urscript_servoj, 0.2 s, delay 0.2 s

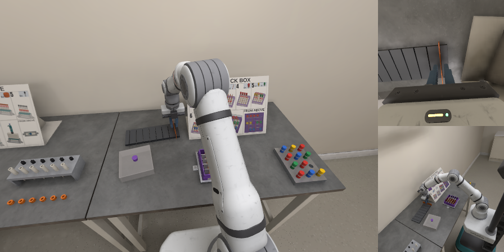R joints -13 40 85 0 55 7, 651 139 850, -1 0 -100, 10 -99 0, 14. Torso joints 402. Base. Camera 6 140 1439, 73 -9 -68, -12 -99 0
servoj([-0.2293, 0.6923, 1.4920, 0.0070, 0.9664, 0.1249])
rq_move(222)
set_torso([0.402])
set_base([0.000, 0.000, 0.0000])

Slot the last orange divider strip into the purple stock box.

servoj([-0.2296, 0.7029, 1.4997, 0.0071, 0.9480, 0.1305])
rq_move(254)
